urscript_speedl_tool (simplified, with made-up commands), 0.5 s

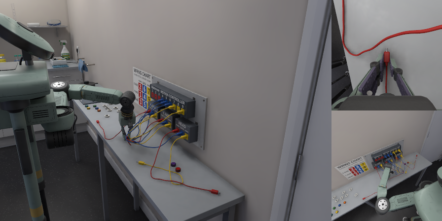R -219 655 1388, -9 97 24, 93 0 36, 14. Base. Camera 678, 0 34 94, 100 -1 0

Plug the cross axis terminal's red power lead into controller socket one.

speedl(in_tool([0.044, -0.008, -0.193, -0.14, 0.00, 0.50]), a=5)
rq_move(255)
set_base([0.000, 0.000, 0.000])
